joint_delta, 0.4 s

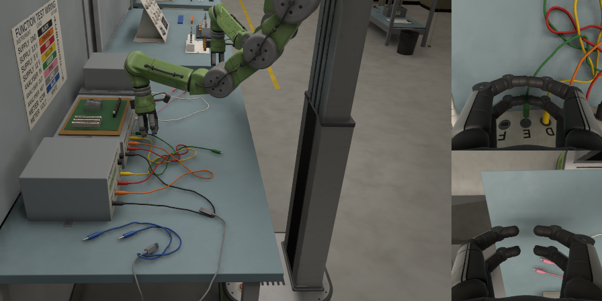R joints 64 -18 59 66 129 135 -25, 254 -546 86, 0 0 -100, -2 100 0, 21, tips 19 -18 130, 18 18 131, -18 18 131, -18 -18 130. L joints -25 28 6 62 128 136 64, 506 6 32, -16 10 -98, 0 100 10, 0, tips 18 5 129, 18 -4 129, -18 -8 131, -18 8 131. Torso joints 814. Base. Camera 354 1445 781, -7 -87 -49, -100 5 5

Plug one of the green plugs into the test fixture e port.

R498502499499499500502501t500500500i500501500m500501500r500500500 L505531484470520470515500t501482485i500527476m500531472r500469472 B500500500
